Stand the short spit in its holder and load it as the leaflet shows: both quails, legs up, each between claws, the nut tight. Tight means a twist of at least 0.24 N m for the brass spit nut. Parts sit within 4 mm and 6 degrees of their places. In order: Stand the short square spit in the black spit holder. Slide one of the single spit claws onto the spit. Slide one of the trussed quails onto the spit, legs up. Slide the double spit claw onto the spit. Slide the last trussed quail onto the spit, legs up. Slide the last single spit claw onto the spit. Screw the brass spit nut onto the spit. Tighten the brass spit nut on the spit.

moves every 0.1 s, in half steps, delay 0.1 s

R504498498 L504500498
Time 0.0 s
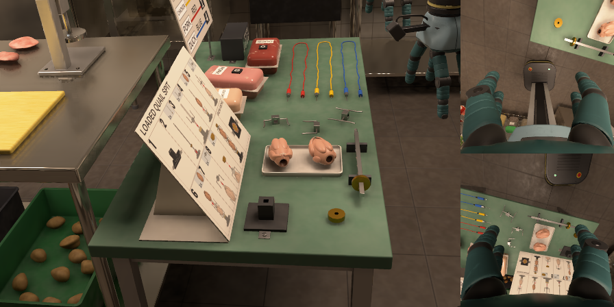C532 R577597536500600500510500401112t519434631i519566631m481566631r481434631e643547573 L576602449500600500489500599112t519566631i519434631m481434631r481566631e612560383

B504500496
B513501487
R499500498 L499500498 B526502474
B538503462
B547503454
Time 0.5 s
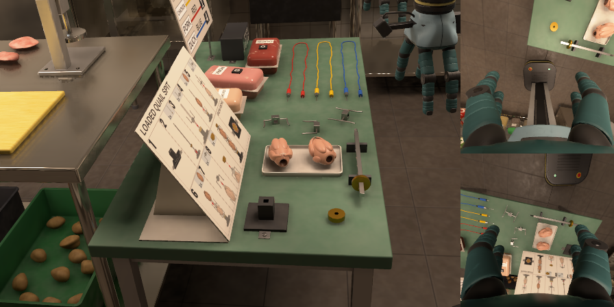C532 R573597540500600500504500400112t519434631i519566631m481566631r481434631e641547574 L567601454500600500496500600112t519566631i519434631m481434631r481566631e597561386

B551502450
B551502449
B546502453
B538502461
B527502473
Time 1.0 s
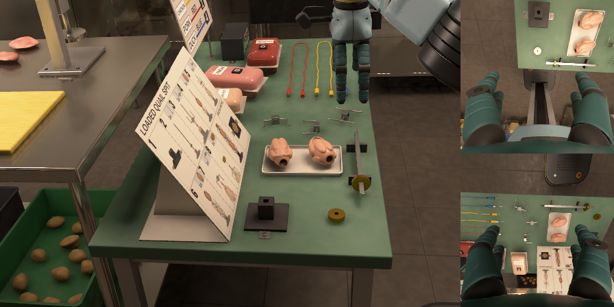C532 R561597554501600500487500401112t519434631i519566631m481566631r481434631e635547576 L541602471501600500512500599112t519566631i519434631m481434631r481566631e561560398

B515501486
hold
hold
hold
hold
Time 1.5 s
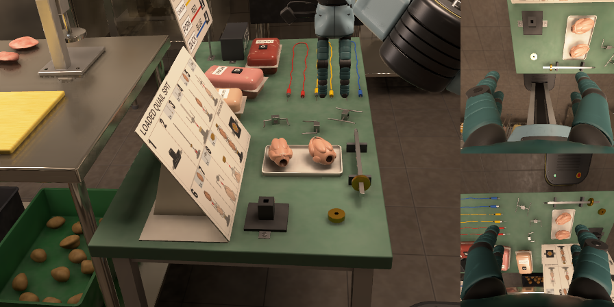C532 R561597556500600500485500401112t519434631i519566631m481566631r481434631e635547576 L538601473500600500515500599112t519566631i519434631m481434631r481566631e555560400

hold
L494500474498496501500
L496498447498492504500
L493498415495484509500
L489498394493474513500
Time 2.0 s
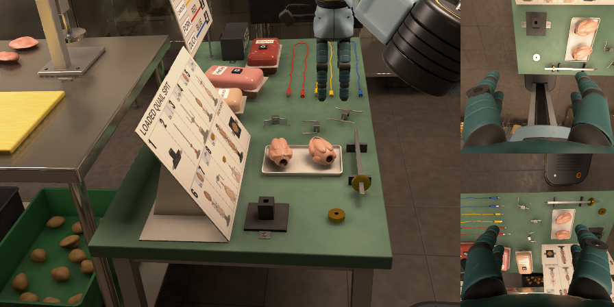C532 R560597557500600500485500401112t519434631i519566631m481566631r481434631e634547576 L537602467498600499511501599112t519566631i519434631m481434631r481566631e556561394

L484500382490468516500
L482500376489464519500
L482500373489464519500e544508411
L485498370491462520500
L484498369492462522500
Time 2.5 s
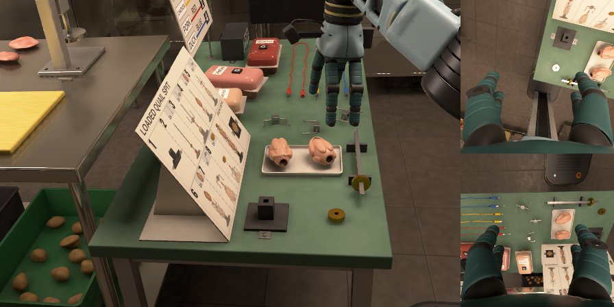C532 R560597556500600500485500401112t519434631i519566631m481566631r481434631e634547576 L533602445488599492489507599112t519566631i519434631m481434631r481566631e562562379

L485498370492462522500
L484500372492464522500
L484500375492464522500
L484500385495470519500
L486500400496478514500e547530450
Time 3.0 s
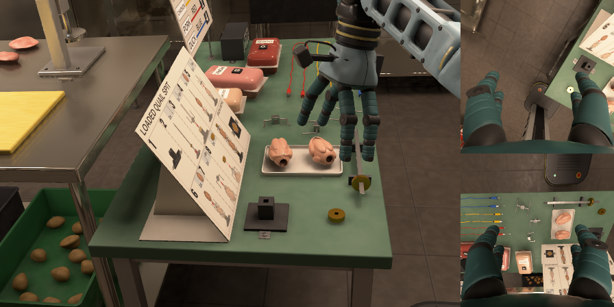C532 R560597556500600500485500401112t519434631i519566631m481566631r481434631e634547576 L529602418476596483463507593112t519566631i519434631m481434631r481566631e573568362

L493500434496488508500e532518469
L497498464
hold
hold
hold
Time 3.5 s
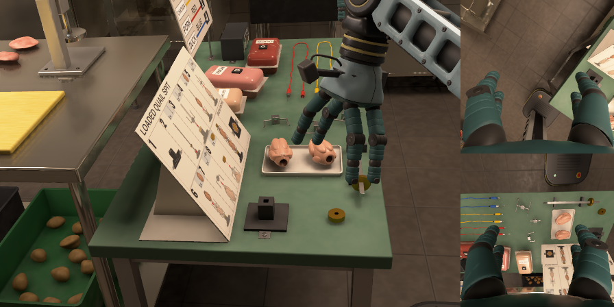C532 R560597556500600500485500401112t519434631i519566631m481566631r481434631e634547576 L528602407473594480456506590112t519566631i519434631m481434631r481566631e579572355

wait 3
R504498499 L504498499
hold
hold
R504498499
hold
hold
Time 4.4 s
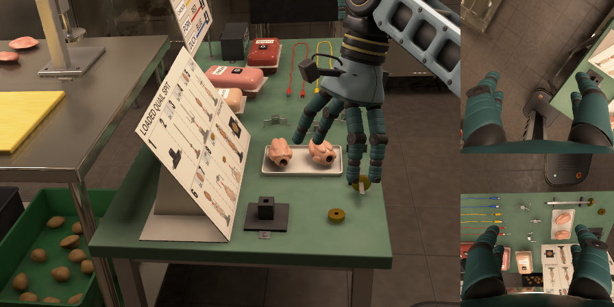C532 R561597556500600500485500401112t519434631i519566631m481566631r481434631e634547576 L528601407473594479456507589112t519566631i519434631m481434631r481566631e579572355

hold
R503500500
R506500508498500501500
R511502520495502504500
R516506533489504506500e529528523
R522514544485504510500e541542531
R527524550479502512500e548560541
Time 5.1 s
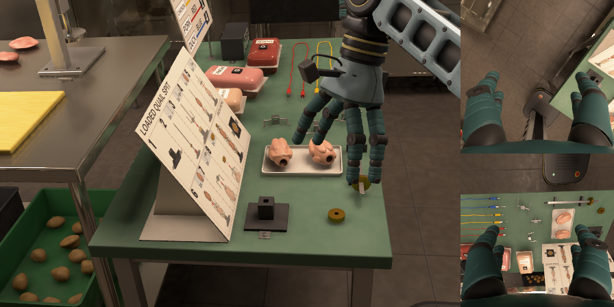C532 R562598561497600495483495402112t519434631i519566631m481566631r481434631e638551580 L528602407473594480456507589112t519566631i519434631m481434631r481566631e579572355

R528536547474498513500
R525550537470490514500
R515564516467482514500e529614551
R503574487466470515500e507630551
R486578454467458516500e479638548
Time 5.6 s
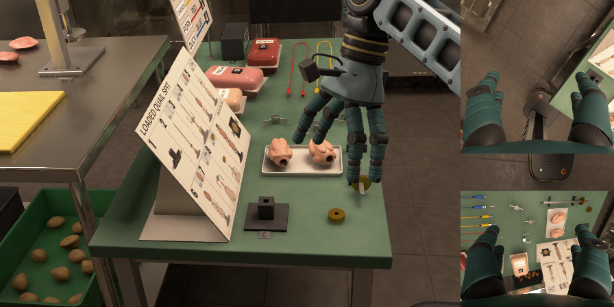C532 R566606567489596476490475404112t519434631i519566631m481566631r481434631e646566588 L528601407473594480456507589112t519566631i519434631m481434631r481566631e579572355

R472574417469444520500e449636541
R460566383475432520500e413626529
R457552355484422521500e381610519 L502500499
R461540337495414522500e358586502
R471526328506408523500e352540488
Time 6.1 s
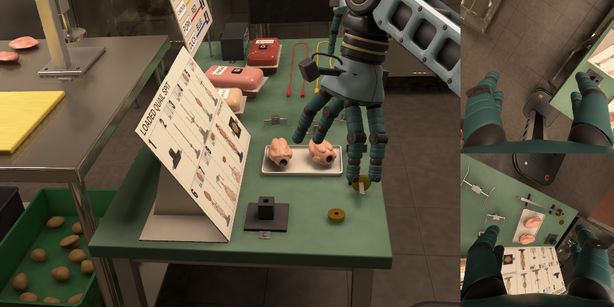C532 R560621547493588453534458416112t519434631i519566631m481566631r481434631e635593596 L528601408473594479456507589112t519566631i519434631m481434631r481566631e579572355

R484520333517406525500e349500475
R498514348527408524500e357468463 Le497502503
R509516372534414524500e371448452
R517518397539424523500e388436447
R518520424542434520500e409424445
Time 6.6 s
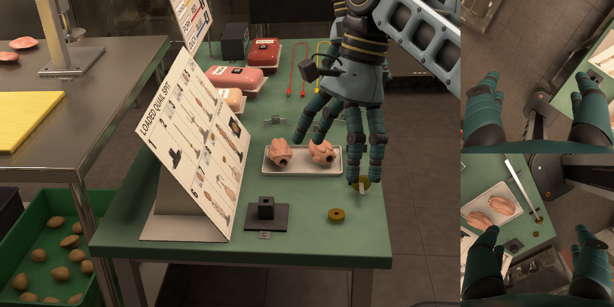C532 R557625516506594468584478451112t519434631i519566631m481566631r481434631e605595590 L528601407473594479456507589112t519566631i519434631m481434631r481566631e579572355

R518520449541444519500e431428450
R513518469537454517500e450432453
R510514484531464513500e464448462
R507510492523476510500e476460470
R504506499514486504500e488476482
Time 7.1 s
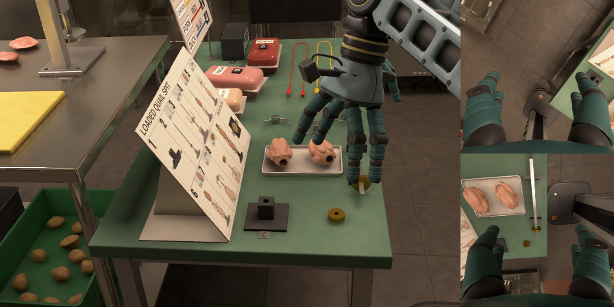C532 R560629507502600496598498482112t519434631i519566631m481566631r481434631e590581580 L528602407473594479456507589112t519566631i519434631m481434631r481566631e579572355

R503502500
hold
hold
hold
R503502500 L503502500
R503512500e500514500 L503512500e500512500
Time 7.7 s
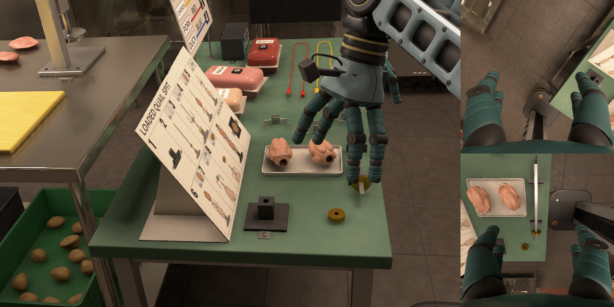C532 R560630507500600500599500486112t519434631i519566631m481566631r481434631e589578578 L528602407473594480456507589112t519566631i519434631m481434631r481566631e579573355

R503528500e500530500 L503528500e500528500
R501546502e500548500 L503546500e500546500
R501562502e497558500 L501560502e499558498
R501564502e497560500 L501564502e499558498
R503560500e497556500 L503560500e499556498
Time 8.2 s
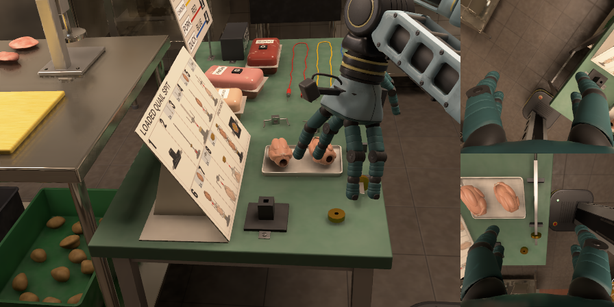C532 R560638507501600500599499486112t519434631i519566631m481566631r481434631e589584578 L528610407473594480456507589112t519566631i519434631m481434631r481566631e579579355

R503550500e499550498 L503550500e500550500
R503550500e499552498 L503550500e500552500
R503552500e499554498 L503550500e500552500
R501552502e499554498 L503552500e500552500
R500550500e499552498 L501550502e500552500
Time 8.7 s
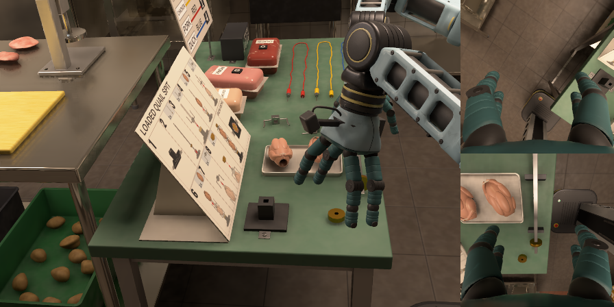C532 R560649507501600500599499486112t519434631i519566631m481566631r481434631e589595578 L528621407473594480456507589112t519566631i519434631m481434631r481566631e579590355

R503546500e500550500 L501546502e498552501
R503536500e502544499 L501536502e498546504
Re502528499
hold
L503500500
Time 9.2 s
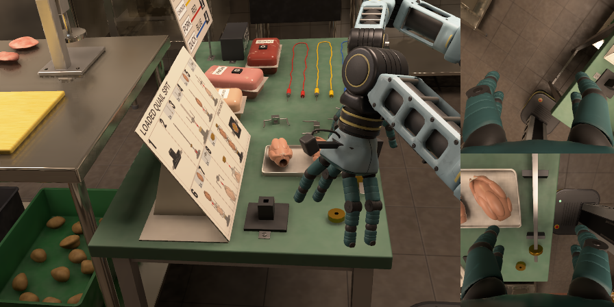C532 R560657507500600500599500486112t519434631i519566631m481566631r481434631e589605578 L528629407473594480456507589112t519566631i519434631m481434631r481566631e579600355

hold
hold
R499520498t500507500i500493500m500493500r500507500
R499538498501502502500t500512500i500488500m500488500r500512500
R497554497t500511500i500489500m500489500r500511500
R499558498t500511500i500489500m500489500r500511500
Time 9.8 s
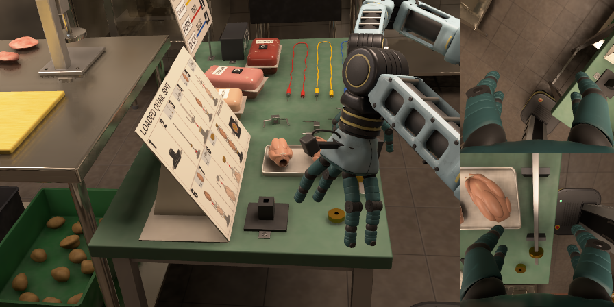C532 R560661507500600500599500486099t519443631i519558632m481558632r481442632e588606577 L528629407473594480456507589112t519566631i519434631m481434631r481566631e579600355

R499556498t500511500i500489500m500489500r500511500
R500550500t500511500i500489500m500489500r500511500
R500540500t500511500i500489500m500489500r500510500
R501532502t500511500i500490500m500490500r500510500
Rt500511500i500489500m500489500r500511500
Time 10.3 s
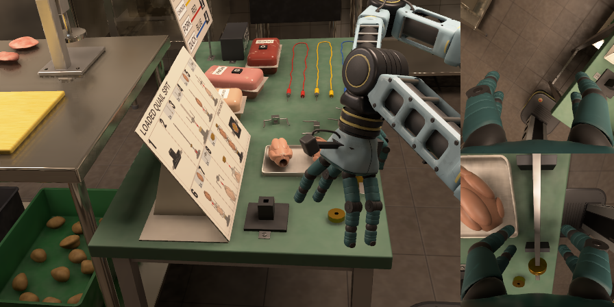C532 R559672507500600501599500485064t519461631i519541632m481541632r481459632e586611577 L528629407473594480456507589112t519566631i519434631m481434631r481566631e579600355

Rt500512500i500489500m500489500r500511500
Rt500512499i500489499m500489499r500511499
Rt500506499i500488499m500488499r500512499
Rt500505500i500494500m500494500r500506500
Rt500502500i500495500m500495500r500505500
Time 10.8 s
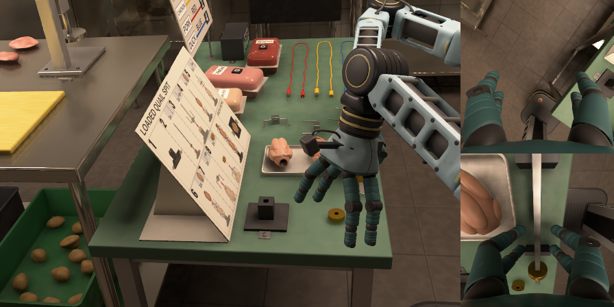C532 R559673507500600500599500485036t519475631i519527631m481527631r481473631e587612577 L528629407473594480456507589112t519566631i519434631m481434631r481566631e579600355

Rt500503499i500496499m500496499r500504499
Rt500509497i500486496m500486496r500514496
R501500502t500503500i500495499m500495499r500505499
Rt500498501i500502501m500502501r500498501
Rt500495502
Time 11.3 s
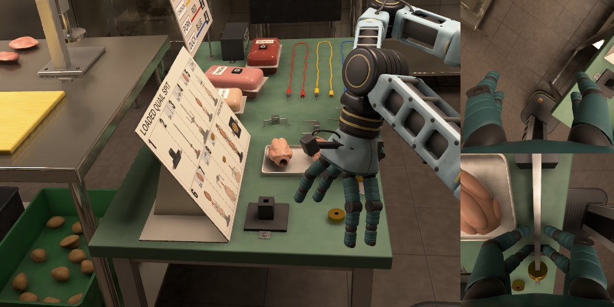C532 R559673507500600500599500485022t519480630i519518630m481518630r481481630e587612577 L528629407473594480456507589112t519566631i519434631m481434631r481566631e579600355

hold
hold
Rt500505500i500496500m500496500r500504500
hold
Rt500505500i500495500m500495500r500505500
Rt500505500i500495500m500495500r500505500
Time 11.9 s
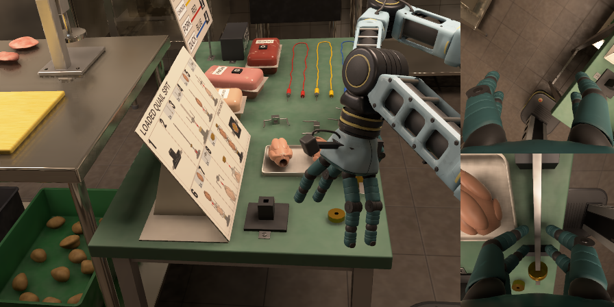C532 R559673507500600500599500485023t519481631i519520631m481520631r481480631e587612577 L528629407473594480456507589112t519566631i519434631m481434631r481566631e579600355

Rt500505500i500496500m500496500r500504500
Rt500505500i500495500m500495500r500505500
Rt500505500i500495500m500495500r500505500
Rt500504500m500495500r500505500
Rt500501500i500499500m500499500r500501500
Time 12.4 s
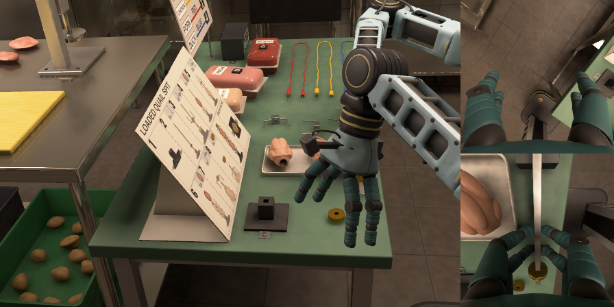C532 R559673507500600500599500485009t519488631i519513631m481513631r481486631e587612577 L528629407473594480456507589112t519566631i519434631m481434631r481566631e579600355

R500500500t500508496i500487495m500488495r500512495
Rt500516491i500476487m500477487r500522487
Rt500518490i500474485m500474485r500524486
Rt500516492m500476486r500522487
Rt500517491i500473484m500473484r500524486
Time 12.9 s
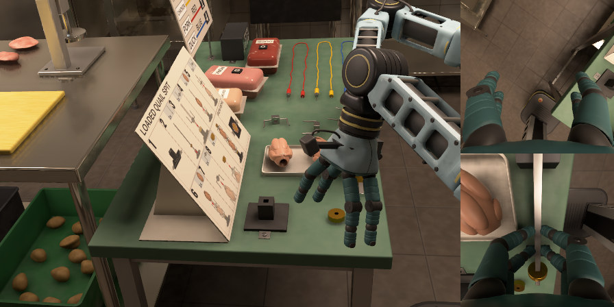C532 R559673507500600500599500485004t519491630i519511630m481511630r481491630e586612577 L528629407473594479456507589112t519566631i519434631m481434631r481566631e579600355

Rt500518490i500471482m500472483r500526484
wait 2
R503468500m500472482
R500436497501498504500
R490406488504484517500
R479394474509466534500
R465404459516448549500e485440466
R454420450522438559500i500470481m500471482r500527484e479440452
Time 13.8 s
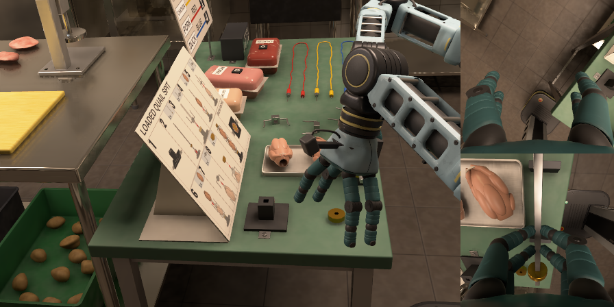C532 R557661505492600502599508492004t519491630i519511630m481510630r481491630e587606576 L528629407473594479456507589112t519566631i519434631m481434631r481566631e579600355

R445440442532434565500
R441452437538432567500
R439458434546436566500
R436460433550438565500
R436462433557444564500
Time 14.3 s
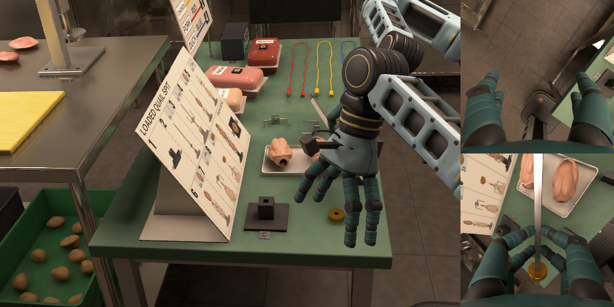C532 R545648494448585509580544541004t519491630i519511630m481510630r481491630e581595564 L528629407473594479456507589112t519566631i519434631m481434631r481566631e579600355

R436464433561448563500
R434464435567454564500
R433466436570460562500e488456384
R428470443573468562500
R423476449577474561500
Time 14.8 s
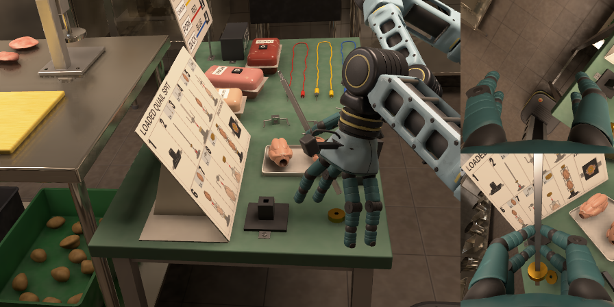C532 R530640480414548514537541583004t519491630i519511630m481510630r481491630e576586543 L528629407473594479456507589112t519566631i519434631m481434631r481566631e579600355

R416486463575480558500
R412496476568486553500
R414504492549492538500
R423510503529496523500
R449508507
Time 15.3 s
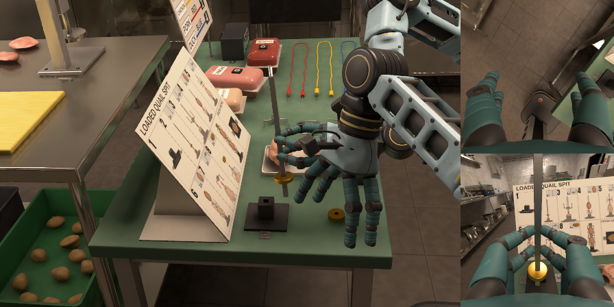C532 R510637472401503515515503599004t519491630i519511630m481510630r481491630e574585520 L528629407473594480456507589112t519566631i519434631m481434631r481566631e579600355

R474506506
hold
R500500503
hold
hold
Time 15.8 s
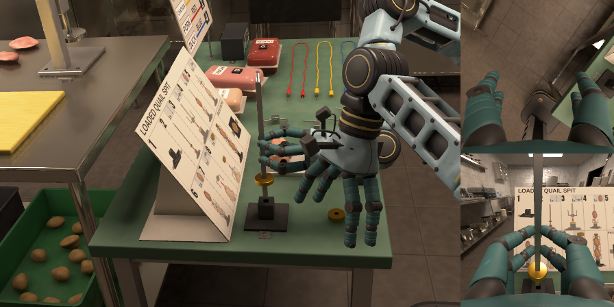C532 R505638473401500515515500599004t519491630i519511630m481510630r481491630e574587519 L528629407473594480456507589112t519566631i519434631m481434631r481566631e579600355

hold
Ri500470480
R503498503
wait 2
R504500502501502502500t500519490i500469480m500470481r500527483
R506504501
R506508501
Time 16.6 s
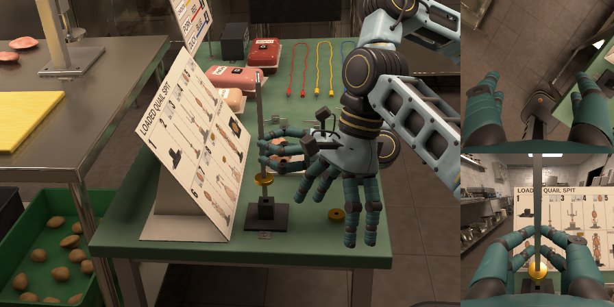C532 R505638473401499515515500599004t519491630i519510630m481510630r481491630e574587519 L528629407473594480456507589112t519566631i519434631m481434631r481566631e579600355

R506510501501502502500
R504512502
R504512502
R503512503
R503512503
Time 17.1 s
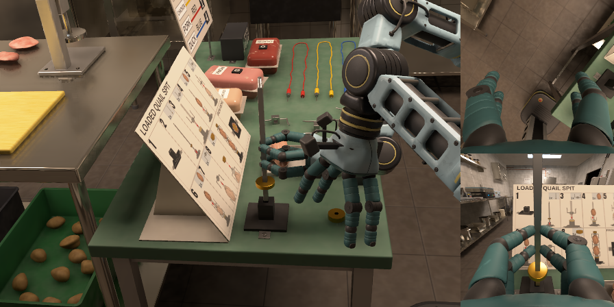C532 R505641473401499516516499599004t519491630i519510630m481510630r481491630e573589518 L528629407473594480456507589112t519566631i519434631m481434631r481566631e579600355

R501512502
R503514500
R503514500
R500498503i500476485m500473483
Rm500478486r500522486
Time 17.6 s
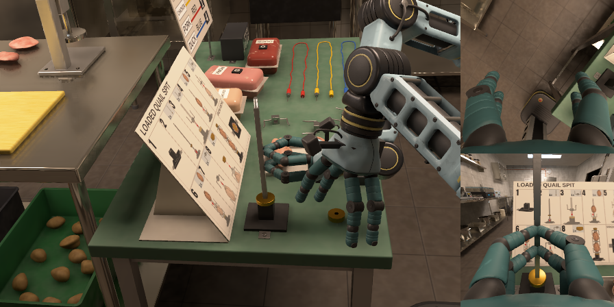C532 R506644473401499516516499599000t519495628i519505628m481505628r481495628e572590517 L528629407473594480456507589112t519566631i519434631m481434631r481566631e579600355

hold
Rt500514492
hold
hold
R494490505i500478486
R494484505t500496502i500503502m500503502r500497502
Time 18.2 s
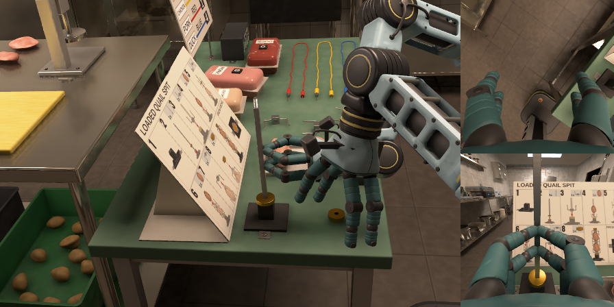C532 R506643473401499516516499599000t519495628i519505628m481505628r481495628e572590517 L528629407473594480456507589112t519566631i519434631m481434631r481566631e579600355

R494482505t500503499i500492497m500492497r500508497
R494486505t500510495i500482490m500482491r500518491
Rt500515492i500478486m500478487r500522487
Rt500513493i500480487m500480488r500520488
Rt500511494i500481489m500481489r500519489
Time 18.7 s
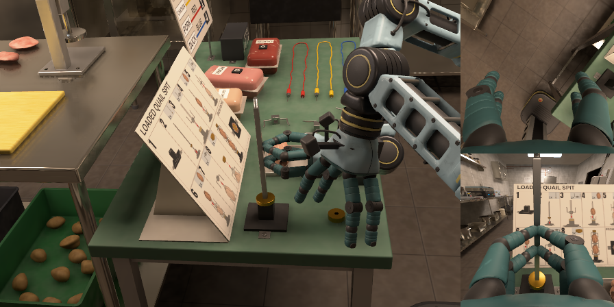C532 R506641473401500516516499599000t519494628i519505628m481505628r481494628e573588518 L528629407473594480456507589112t519566631i519434631m481434631r481566631e579600355

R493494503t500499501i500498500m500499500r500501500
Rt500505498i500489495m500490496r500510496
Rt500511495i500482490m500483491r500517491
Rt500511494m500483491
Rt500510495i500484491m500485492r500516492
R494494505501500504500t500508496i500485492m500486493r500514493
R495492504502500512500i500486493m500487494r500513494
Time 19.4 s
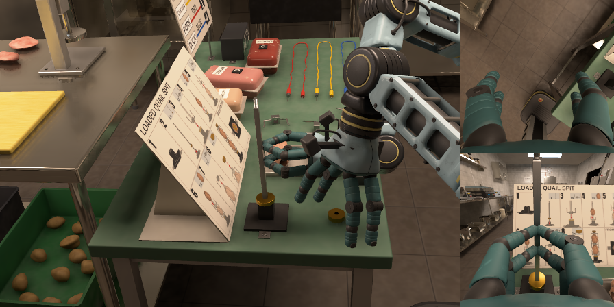C532 R507640473401499516516499599000t519494629i519505629m481505628r481494628e573588518 L528629407473594480456507589112t519566631i519434631m481434631r481566631e579600355

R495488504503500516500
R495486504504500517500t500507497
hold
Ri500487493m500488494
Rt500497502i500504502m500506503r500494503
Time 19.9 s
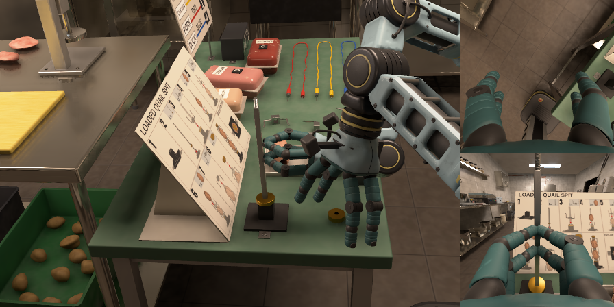C532 R507639473402492515516498599000t519494629i519505629m481505628r481494628e573589516 L528629407473594480456507589112t519566631i519434631m481434631r481566631e579600355

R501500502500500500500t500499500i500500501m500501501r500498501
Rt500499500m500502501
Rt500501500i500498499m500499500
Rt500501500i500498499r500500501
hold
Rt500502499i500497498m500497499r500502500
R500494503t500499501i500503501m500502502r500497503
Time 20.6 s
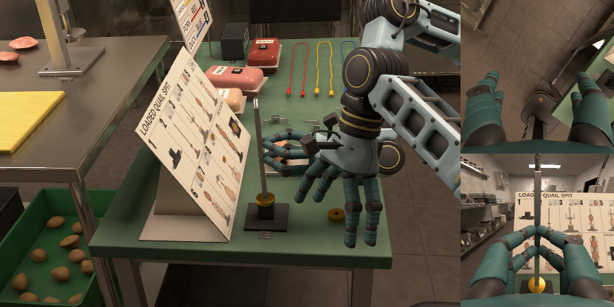C532 R507639473402492515516498599000t519492630i519506630m481508630r481493629e573589516 L528629407473594480456507589112t519566631i519434631m481434631r481566631e579600355

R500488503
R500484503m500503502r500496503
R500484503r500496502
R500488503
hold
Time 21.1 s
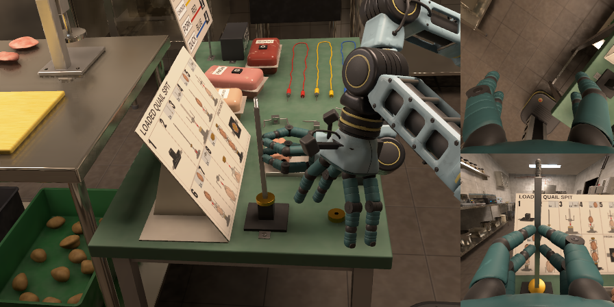C532 R507637473402492515516498599002t519491631i519509631m481511632r481489632e573587517 L528629407473594480456507589112t519566631i519434631m481434631r481566631e579600355

Rm500499500
Rr500501500
hold
R501498502r500502500
Rm500498499r500503499
hold
Rt500492500i500508500m500506499r500495499
Rt500486500i500514501m500514499r500486499
Ri500513500m500515499r500485498
Rm500509500r500491499
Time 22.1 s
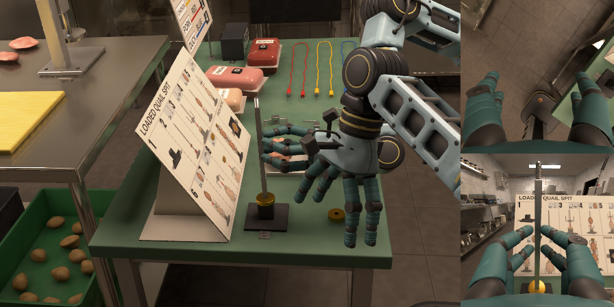C532 R507636473402492515516498599020t519481631i519517631m481518631r481482632e574587517 L528629407473594480456507589112t519566631i519434631m481434631r481566631e579600355

Rm500502500r500498500
hold
hold
hold
R532500498t500492500i500508500m500508500r500492500
R563500498499500498500t500480500i500520500m500520500r500480500
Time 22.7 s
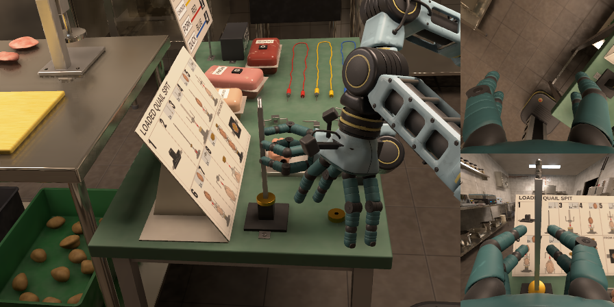C532 R507636473402492515516498599030t519477631i519523631m481523631r481477631e574587517 L528629407473594480456507589112t519566631i519434631m481434631r481566631e579600355

R594506511498500488500t500476500i500525500m500525500r500475500
R607510534496500475500e519466536
R590516564492502452500e527452584
R564518589490502434500
R537520606487502420500
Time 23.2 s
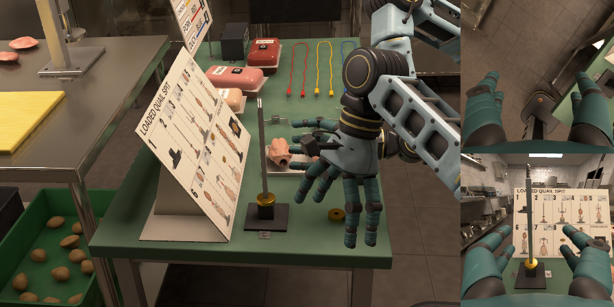C532 R523638477401504515515498599079t519452631i519547631m481547631r481452631e576582522 L528629407473594480456507589112t519566631i519434631m481434631r481566631e579600355

R523524618487502413500
R518526624484502410500
R517526630484500410500
R517528638482500411500
R516530644482500414500
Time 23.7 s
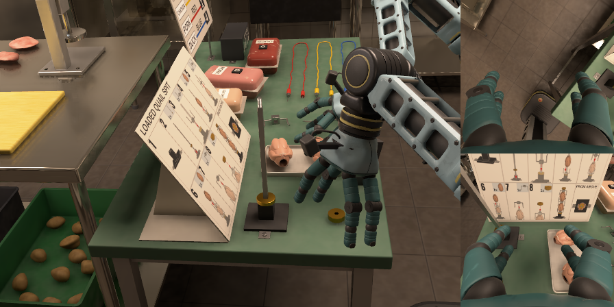C532 R528645500421560514515497599081t519451631i519549631m481549631r481451631e589580560 L528629407473594480456507589112t519566631i519434631m481434631r481566631e579600355

R515534650483500416500e573564603
R515536652486500422500e557562577
R513538654486500429500e542556556
R515540655488500435500e528552541
R517540651490500444500e519544531
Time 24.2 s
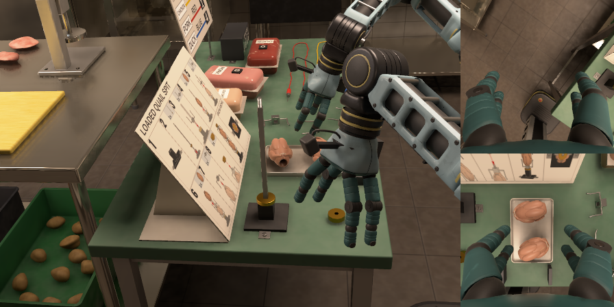C532 R532653530466594505514499599081t519451631i519549631m481549631r481451631e603592582 L528629407473594480456507589112t519566631i519434631m481434631r481566631e579600355

R516538644494500454500e512544524
R515534627495500465500
R514528607500500477500
R511518571502500486500
R507510538
